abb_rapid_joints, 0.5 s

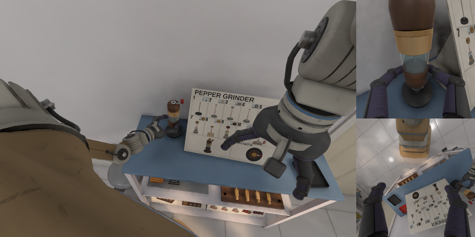R joints 122 -14 -90 87 -83 31 103, 283 30 406, 0 0 -100, 0 100 0, 126, tips 0 -74 146, 0 74 147. L joints 0 43 -51 73 40 2 144, 451 417 91, 97 -1 -26, -1 -100 -1, 47, tips 0 32 145, 0 -32 146. Torso joints 627. Base. Head 41 49. Camera 74 55 713, 49 43 -76, 66 -75 0
T_ROB_R: MoveAbsJ [122.4,-14.2,-89.5,87.0,-83.5,31.4,103.2], vmax, fine, tool0;
T_ROB_R: g_MoveTo 126.1;
T_ROB_R: Set_thumb [0.0,-74.4,146.1];
T_ROB_R: Set_index [0.0,73.6,146.7];
T_ROB_L: MoveAbsJ [0.5,42.6,-51.4,72.9,40.0,2.4,144.1], vmax, fine, tool0;
T_ROB_L: g_MoveTo 47.3;
T_ROB_L: Set_thumb [0.0,32.2,145.4];
T_ROB_L: Set_index [0.0,-31.7,146.1];
Set_torso [626.7];
Set_base [0.0,0.0,0.0];
Set_head [41.1,49.1];

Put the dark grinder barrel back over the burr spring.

T_ROB_L: MoveAbsJ [1.6,38.5,-50.9,65.2,39.7,6.8,144.9], vmax, fine, tool0;
T_ROB_L: g_MoveTo 32.9;
T_ROB_L: Set_thumb [0.0,2.2,134.3];
T_ROB_L: Set_index [0.0,11.6,126.8];
Set_base [-0.1,0.1,0.0];
